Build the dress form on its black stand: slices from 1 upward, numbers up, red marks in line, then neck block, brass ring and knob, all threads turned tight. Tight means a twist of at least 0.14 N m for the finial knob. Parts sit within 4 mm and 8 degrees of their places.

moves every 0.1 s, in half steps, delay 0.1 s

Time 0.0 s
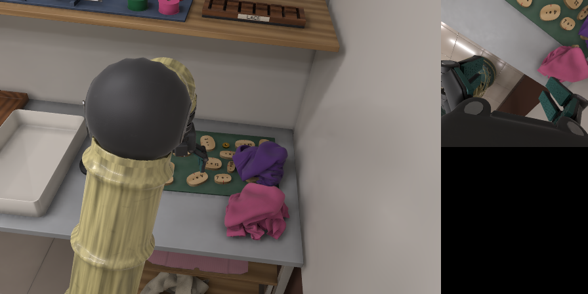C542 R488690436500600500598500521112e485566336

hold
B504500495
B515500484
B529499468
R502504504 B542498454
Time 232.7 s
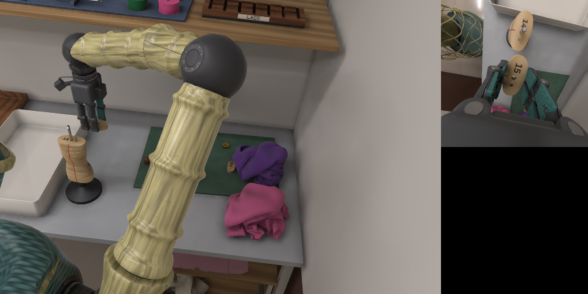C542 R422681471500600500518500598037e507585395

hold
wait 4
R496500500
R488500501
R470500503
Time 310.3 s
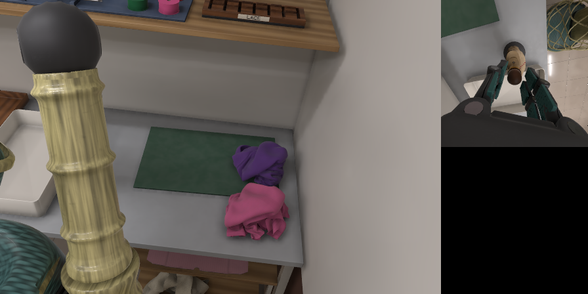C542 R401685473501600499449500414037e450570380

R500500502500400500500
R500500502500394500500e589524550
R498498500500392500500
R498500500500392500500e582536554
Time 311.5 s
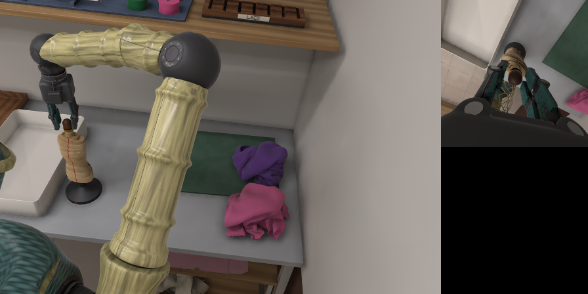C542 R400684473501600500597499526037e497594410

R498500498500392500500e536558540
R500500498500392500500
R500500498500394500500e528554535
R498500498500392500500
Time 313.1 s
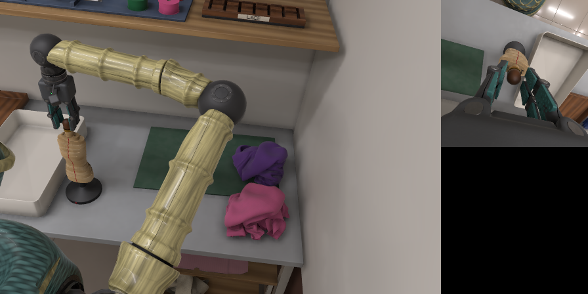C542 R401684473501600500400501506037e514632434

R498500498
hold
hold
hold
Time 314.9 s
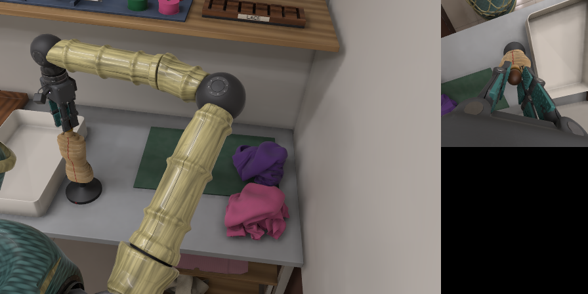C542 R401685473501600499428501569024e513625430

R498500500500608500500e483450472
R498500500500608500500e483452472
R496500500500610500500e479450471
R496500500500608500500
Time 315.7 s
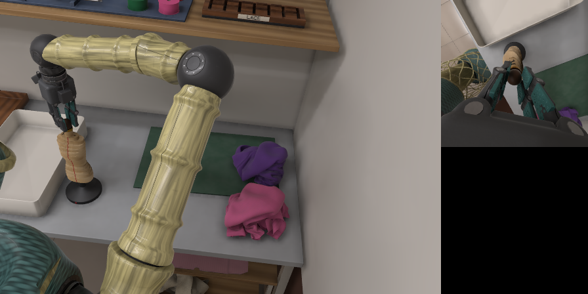C542 R400685473501600500575500566024e503602417

R498500500500608500500e458448461
R498500500500610500500
R498500502500610500500e447448456
R498500500500608500500
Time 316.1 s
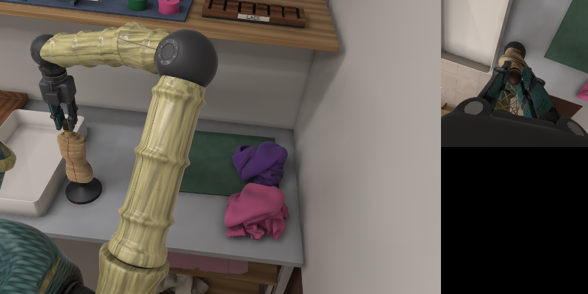C542 R401685473500600499599500488024e494590408

R498500500500608500500e437452451
R498500500500610498500e431456450
R498500500500608498500
R498500500500608498500e421460449
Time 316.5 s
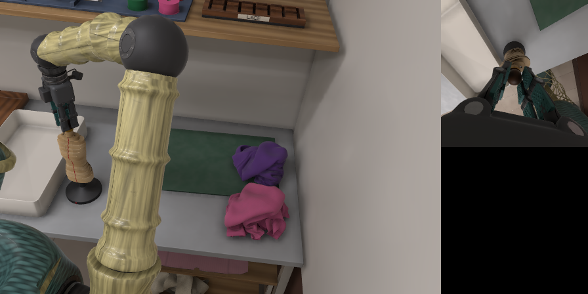C542 R401685473501600499559499419024e481580398

R498500500502608498500
R500500500502610500500e413470448
R498500500500610500500
R500500500500594498500e418486456
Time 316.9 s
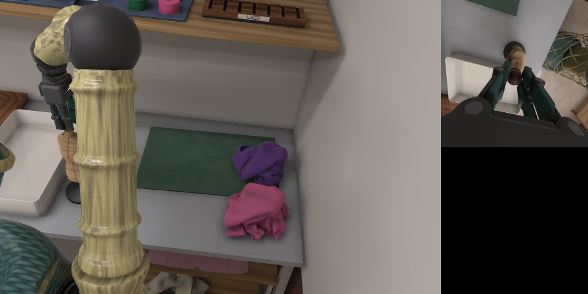C542 R401685473500600499480499402024e463572387

R500500500500566498500
R500500500502540500500
hold
hold
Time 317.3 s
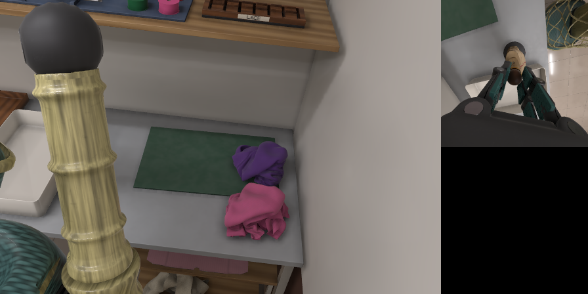C542 R401685473500600499441500419024e450570380

hold
hold
R500498500500502500490
hold
hold
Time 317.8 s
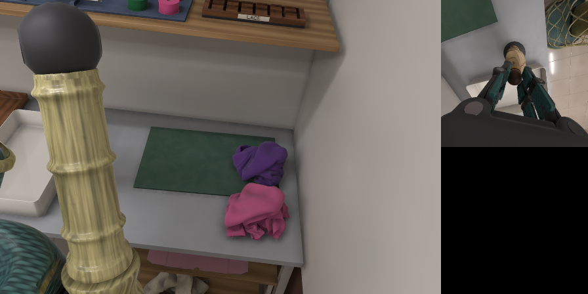C542 R401685473500600500441500419024e449570380

R500500500500504500500
R500500500500510500500
R500500500500518498500
R500500500500522498500
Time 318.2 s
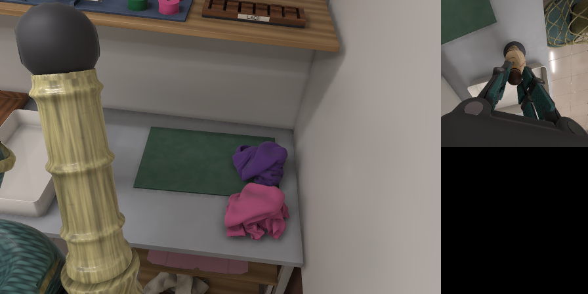C542 R401685473500600500437500422024e449570379

R498500498500524500500
R500500498500526500500e481500492
R498500500500528500500
R498500498500526500500
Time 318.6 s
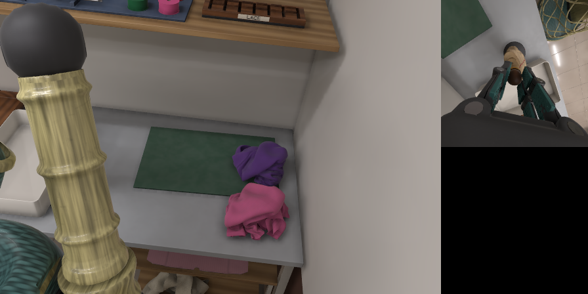C542 R401685473500600499424500435024e444570377

R498500498500520500500
R500500498500512500500
hold
hold
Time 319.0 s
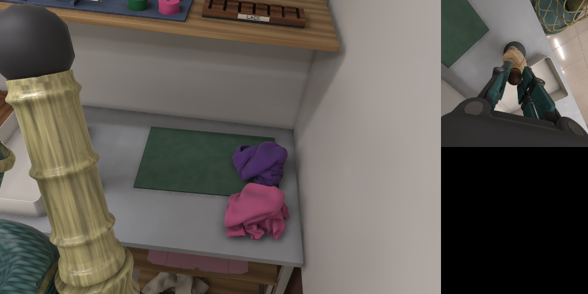C542 R401685473500600500417500444024e440570375

R498500498500502500516
hold
hold
R500500500
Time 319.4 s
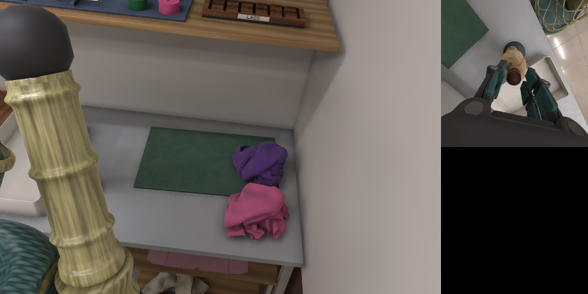C542 R400685473500600500417500445040e440570375

hold
R500492500500494500500
R500482498500482500500
R499460494500460500500e546490499
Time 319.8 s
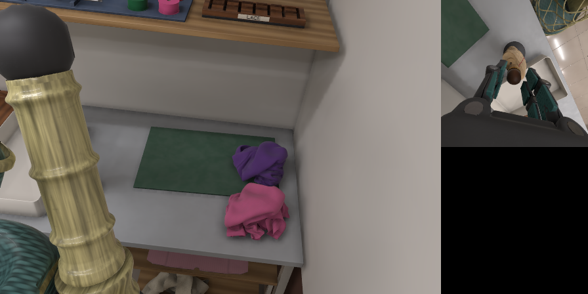C542 R400684473500600500419500442040e440570375

R500440486500436500500e573486498
R499426472500416500500e589486492
R497424457498404500500e598488491
R494446445498400500500e599494497
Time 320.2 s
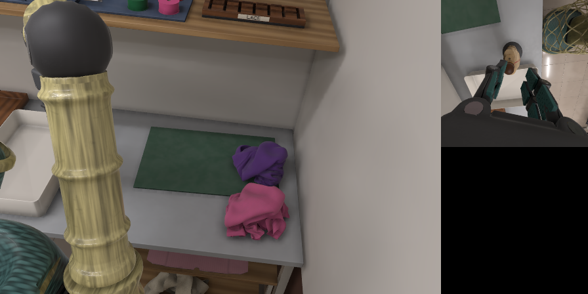C542 R400671468500600500459500409040e455567374

R491478437500398500500e596502505
R492520431500398498500e587510514
R492552429502398498500e576516525
R491578439504398496500e562522537
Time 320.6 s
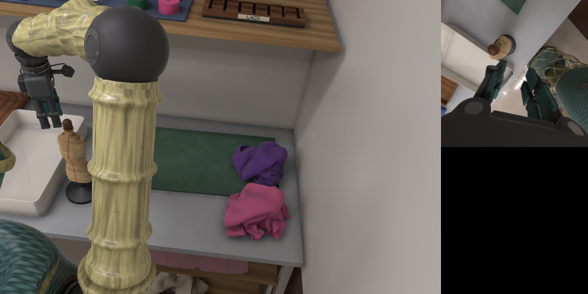C542 R399669454501600501536501407040e475567374

R494594449507400495500e549528550
R496604461509400495500e535534560
R497608471509400493500e523538567
R496608481509400489500e510542572
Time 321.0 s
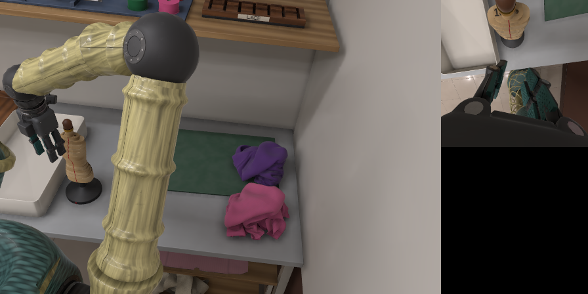C542 R398691444502600509591502460040e486573384

R497610488510400487500e498544574
R499612494508400485500e487546575
R500612500508402483500e479550576
R501612506506402483500e475556578
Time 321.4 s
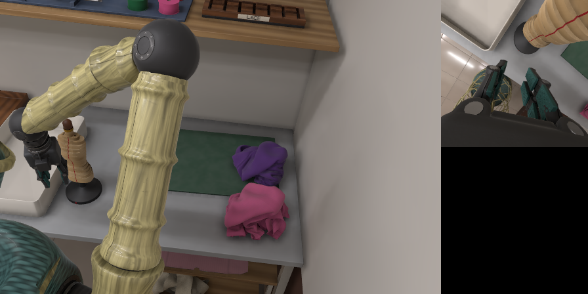C542 R397715442503599517593491535040e486583400

R501612510504402480500e475562580
R500610516502404480500e475570580
R502606518500410482500e476570572
R504588519500430486500e478558556
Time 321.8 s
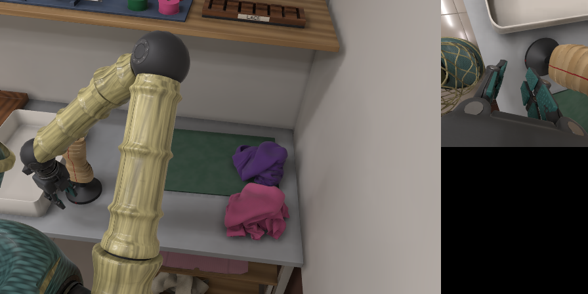C542 R397740445503598521543480588040e481597418

R504568515499452490500e479546542
R501544510501476494500e485528524
R501526506500492498500e488516513
R502510504e494504503
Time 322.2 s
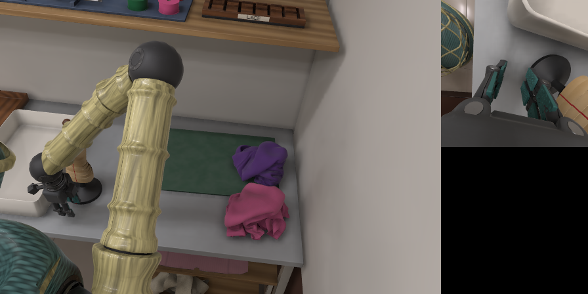C542 R398754447503598520512479597040e477607428

Re498500500
hold
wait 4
R500498500
hold
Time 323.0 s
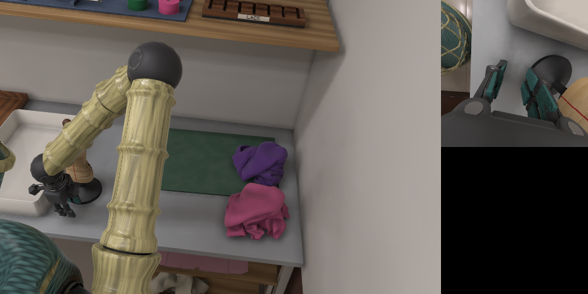C542 R398754448503598520512479597040e476608429

hold
R500500500
hold
R500502500500500500460
R500506502
R499512506
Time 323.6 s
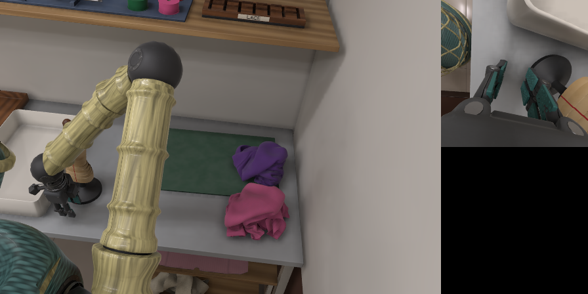C542 R398754448503598520512479597039e476608429

R501516508
R501518510
R501518512
R500514514e499514510
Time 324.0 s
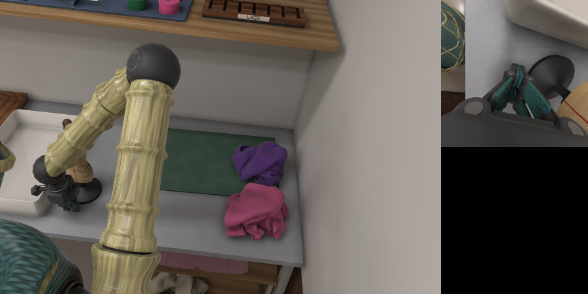C542 R398757450503598520512479597000e475610430

R502510518e503512508
R502506520e503510506
R502502520e506508505
R501500522e506508505
